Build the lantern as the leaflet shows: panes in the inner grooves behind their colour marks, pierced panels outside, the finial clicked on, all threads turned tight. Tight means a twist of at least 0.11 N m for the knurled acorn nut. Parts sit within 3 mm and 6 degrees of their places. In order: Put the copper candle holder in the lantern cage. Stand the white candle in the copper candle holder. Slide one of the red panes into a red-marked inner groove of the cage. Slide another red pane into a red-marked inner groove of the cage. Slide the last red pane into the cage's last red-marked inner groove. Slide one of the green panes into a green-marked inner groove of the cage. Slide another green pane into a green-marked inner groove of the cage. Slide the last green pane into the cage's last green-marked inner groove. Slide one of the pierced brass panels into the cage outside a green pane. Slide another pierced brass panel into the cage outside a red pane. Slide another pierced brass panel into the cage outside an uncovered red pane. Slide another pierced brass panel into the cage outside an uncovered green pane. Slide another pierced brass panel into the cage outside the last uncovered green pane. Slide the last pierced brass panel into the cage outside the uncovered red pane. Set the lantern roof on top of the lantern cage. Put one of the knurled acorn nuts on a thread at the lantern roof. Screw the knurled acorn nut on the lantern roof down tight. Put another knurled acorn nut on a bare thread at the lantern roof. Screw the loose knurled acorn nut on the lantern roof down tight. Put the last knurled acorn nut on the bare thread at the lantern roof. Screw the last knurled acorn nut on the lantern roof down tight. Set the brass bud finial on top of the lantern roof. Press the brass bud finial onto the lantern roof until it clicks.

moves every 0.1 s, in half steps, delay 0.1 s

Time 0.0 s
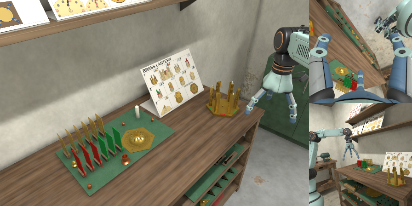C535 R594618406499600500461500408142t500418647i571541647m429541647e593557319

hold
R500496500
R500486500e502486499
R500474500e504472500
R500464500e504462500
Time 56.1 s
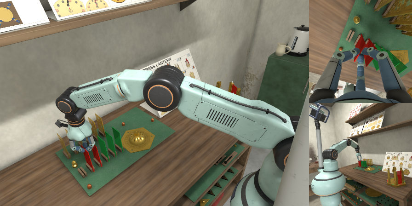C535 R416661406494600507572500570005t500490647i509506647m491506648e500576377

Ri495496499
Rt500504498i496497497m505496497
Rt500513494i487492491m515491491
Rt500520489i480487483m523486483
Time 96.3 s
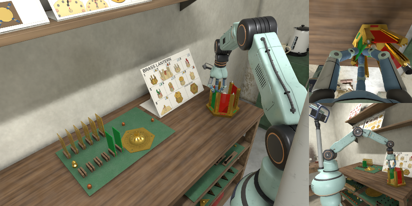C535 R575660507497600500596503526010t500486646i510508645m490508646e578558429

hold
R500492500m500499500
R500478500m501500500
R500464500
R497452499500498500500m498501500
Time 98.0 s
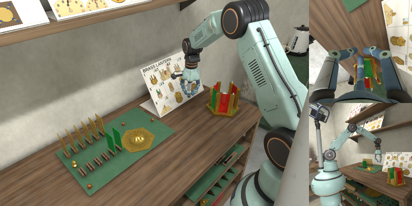C535 R531648481499600500515500599017t500484646i514509646m485509647e559541411

R411500447500432500500
R410500445500432500500
R410500445500432500500
R409500448500432500500
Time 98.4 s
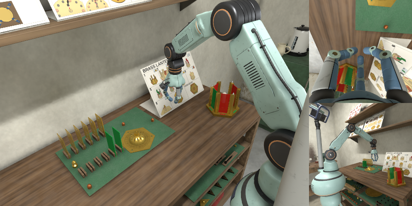C535 R511648469499600500463500593017t500484646i514509646m485509647e551540405

R410500450500432500500
R409500448498432501500
R411500447498432501500
R411500447501432502500
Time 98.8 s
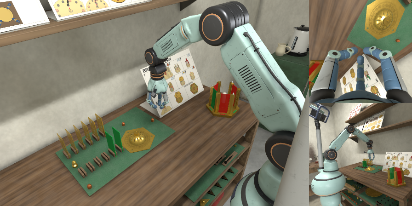C535 R492648457500600500422500562017t500484646i514509646m485509647e542541401

R409498448501432502500
R409498448500434500500
R411500447500434500500
R411500447500432500500
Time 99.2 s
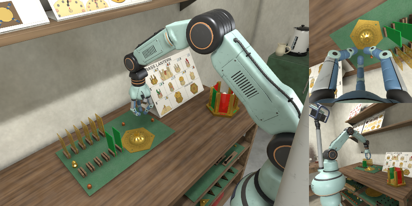C535 R472648446500600500401500515017t500484646i514509646m485509647e532544396

R409500448500432500500
R409500448500432500500
R412500449500434500500
R417500451500438500500
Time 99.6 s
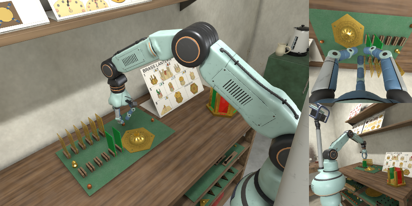C535 R452647434500600500407500464017t500484646i514509646m485509647e522551391

R429510459498446501500
R447524469498460501500
R466534482501476502500
R485534491501488502500
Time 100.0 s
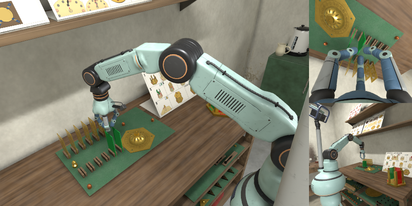C535 R438651426501600500426500433017t500484646i514509646m485509647e513561388

R497524497
R500510500
hold
hold
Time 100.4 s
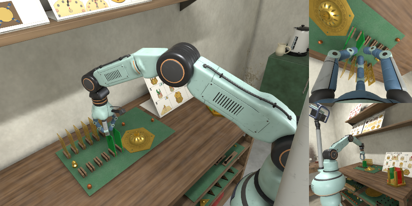C535 R437655425500600500428500431017t500484646i514509646m485509647e511564388

R498506501
R499514503
R499520503
R498522501t500504501i497498501m505497500
R498520501
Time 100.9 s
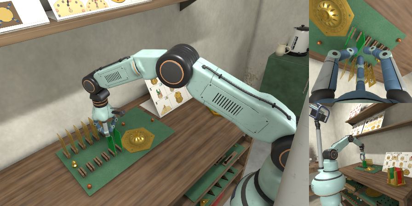C535 R437658425500600500428500431017t500484646i514509646m485509647e510566389

R500516500t500504500i496497500m505497499
Rt500506500i495497500m505497500
Ri495497500m505497500
R500500500t500500499i495497500m500499500
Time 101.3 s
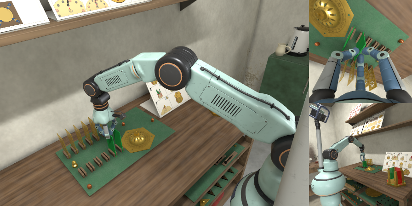C535 R437661425500600500428500431007t500489647i510506647m491506647e509567389

R500502500t500499499i494496499
Rt500511495i490493493m511493493
Rt500519491i482489485m521488486
Rt500524486i476485478m527484479
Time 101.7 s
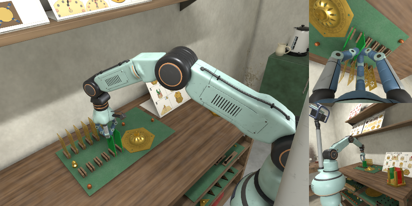C535 R437661425500600500428500431002t500489647i506504647m492504647e509567389

R500498500
R500486500t500521487
R500474500i477485480
R500468500i477485481
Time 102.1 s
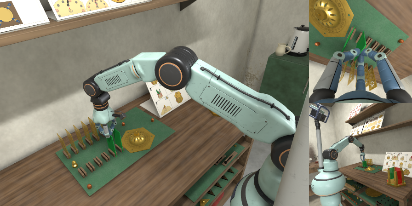C535 R437660425500600500428500431000t500492646i505504646m494504646e510566389

R500470500i477485480
R500482500
hold
hold
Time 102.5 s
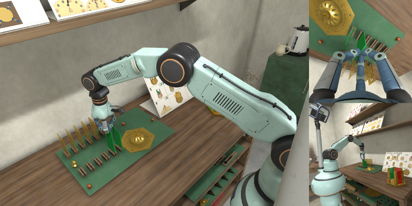C535 R437654425500600500428500431000t500492646i505504646m494504646e511564388

R509492496500504500500
R519482489500508500500
R537462479500512500500
R552448470499516498500
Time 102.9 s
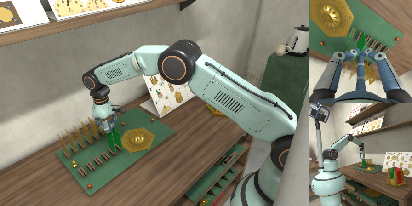C535 R439653424500600500426500433000t500492646i505504646m494504646e512560387

R568436466499520498500
R575434467499524498500
R584436476499526498500
R590442491499528498500
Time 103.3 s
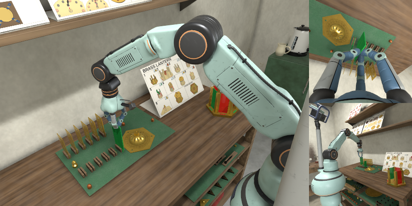C535 R452640418500600500417500445000t500492646i505504646m494504646e524542382

R595452508499528498500
R598462525499528498500
R598474540499526498500
R594484550499524498500
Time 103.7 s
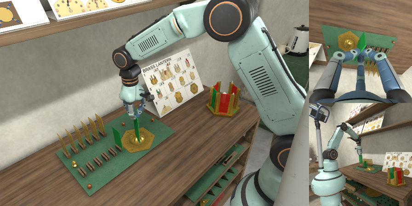C535 R473629419500600500407500463000t500492646i505504646m494504646e540529378

R593490557499524498500
R592492560499526498500
R592492560501524497500
R592492560501524497500
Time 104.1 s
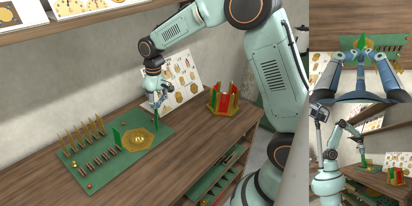C535 R496626432500600499401500484000t500492646i505504646m494504646e554523380

R592492560501524497500
R591494558501524497500
R591494558501524497500
R589492559501524497500
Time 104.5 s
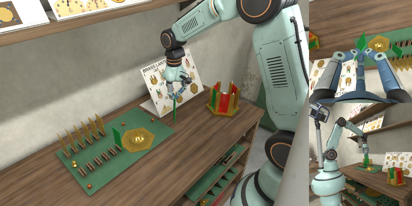C535 R516625445501600500400501502000t500492646i505504646m494504646e561522382

R590492561501524497500
R589492559501524497500
R591492558501524497500
R591492558502524499500
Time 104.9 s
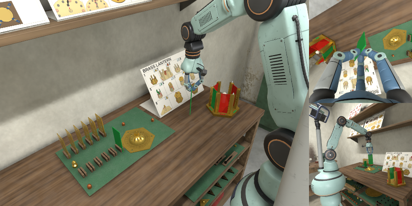C535 R534623457501600499402501518000t500492646i505504646m494504646e565522386

R591494558502524499500
R589494559501524497500
R589492559501524497500
R589492559501524497500
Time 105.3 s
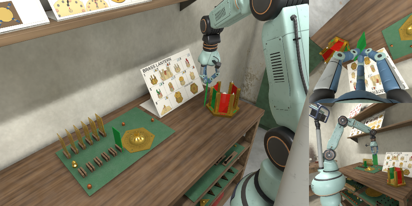C535 R554622470501600500407501536000t500492646i505504646m494504646e571524392

R591492558502524499500
R592494560502524499500
R589494559501522497500
R589494559501522497500
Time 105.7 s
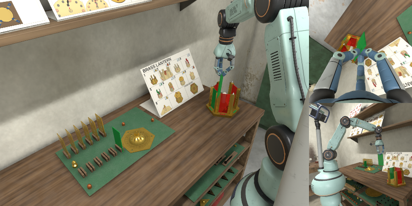C535 R574620483501600500415501552000t500492646i505504646m494504646e577529401

R589494557502524499500
R585496554502522499500
R565510543501518497500
R546526530501512497500
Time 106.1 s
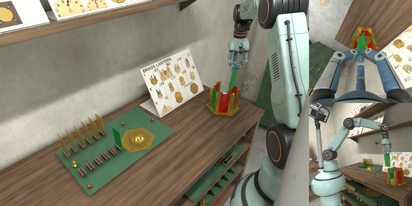C535 R593619496502600499425502566000t500492646i505504646m494504646e585536411

R524532516502506499500
R510528507
R503516501
hold
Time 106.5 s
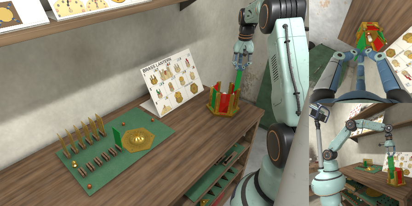C535 R600625500502600500429502570000t500492646i505504646m494504646e588541416

hold
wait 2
R501502502
R501506502
R501506502
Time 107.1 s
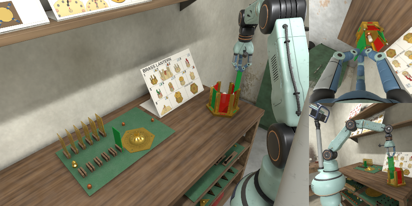C535 R600626500503600500429502570000t500492646i505504646m494504646e588541417

R501506502
R501508502
R501508502
R500508500
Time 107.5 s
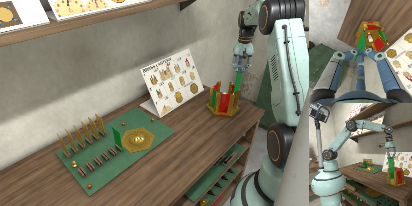C535 R600627501503600500429502570000t500492646i505504646m494504646e588542417

R500508500
R500506500
hold
hold
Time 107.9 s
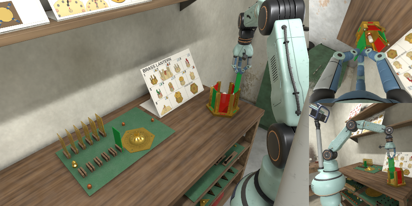C535 R600629501503600500429502570000t500492646i505504646m494504646e588543418

hold
R500510500
R500522500
R500538500
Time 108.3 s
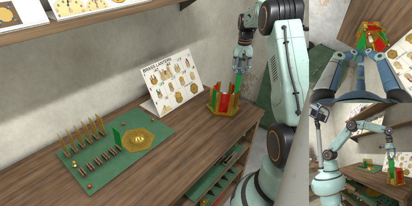C535 R600631501503600500429502570000t500492646i505504646m494504646e588543418

R499550498
R497558499
R498558501
R500558500
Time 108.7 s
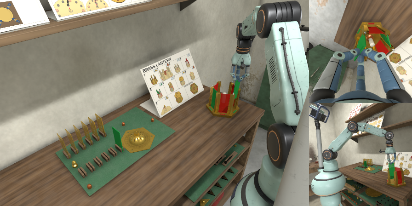C535 R600642501503600500429502570000t500492646i505504646m494504646e588546420

R500556500
R500556500
R498554501
R497542499
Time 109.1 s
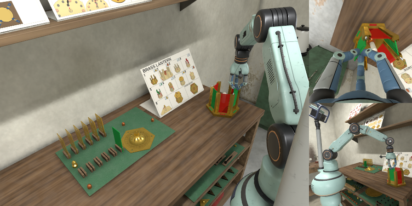C535 R600654501503600500429502570000t500492646i505504646m494504646e589550424

R499528498
R500514500
R500504500
hold
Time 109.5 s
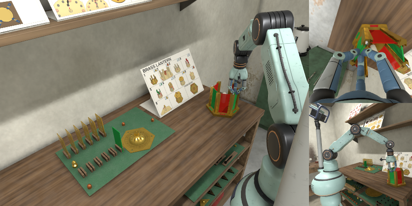C535 R600660501503600500429502570000t500491646i505504646m494504646e589553426

hold
Rt500511494i487492491m513492491
Rt500499500i499500500m501500500
Rt500498500i502501500m498501500
Rt500496500i503502500m497502500
Rt500495499i506502499m495502499
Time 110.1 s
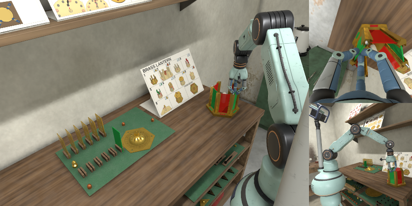C535 R600660501503600500429502570003t500489647i507506646m493506646e589553426

Rt500495499i505502500m495502500
Rt500498500i505501500
Ri503501501
hold
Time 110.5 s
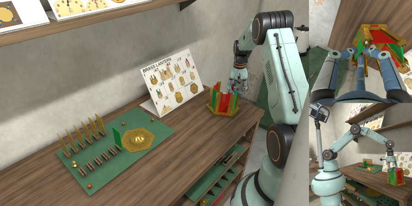C535 R600660501503600500429502570014t500484646i512507646m488508646e589553426

Rm499500500
R500492500
R500480500
R500466500
R497454499
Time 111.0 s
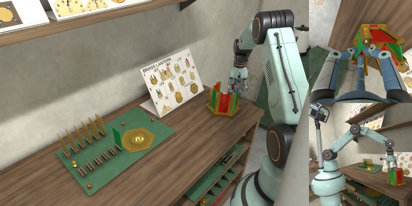C535 R600658501503600500429502570015t500484646i513508647m487508646e589552425

R482454493499494498500t500498500i501501500m498501500
R459468481497488499500
R432484471498482501500t500499500
R413494462498476501500i501500500
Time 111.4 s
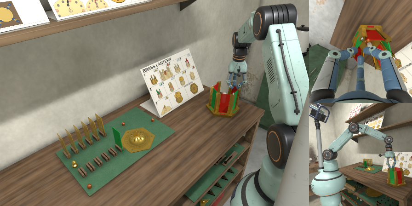C535 R596649499503600500426503567017t500483646i514508647m486508646e586547422

R402498456500472500500
R399500455500470500500
R402498456498472501500
R400498457497472503500
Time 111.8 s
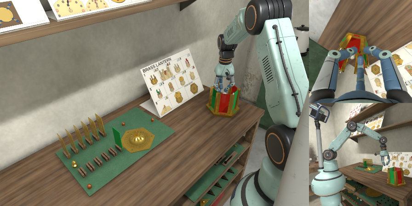C535 R575648490503600500414503551018t500483646i515508647m485509646e576540415

R400500457499472503500
R400500457498472501500
R402500456498472501500
R400500457499470503500
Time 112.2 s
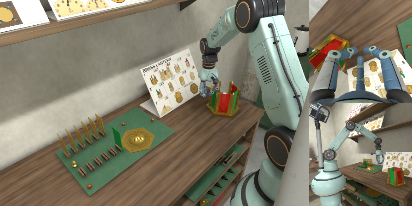C535 R550648479503600500404503529018t500483646i515508647m485509646e564536408

R400500457499470503500
R400500457498472501500
R403498458498472501500
R400498457499472503500
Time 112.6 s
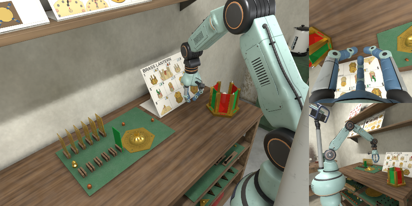C535 R531648470503600500400503509018t500483646i515508647m485509646e558535404

R400500457499472503500
R400500457498472501500
R401500458498472501500
R402500456499472503500
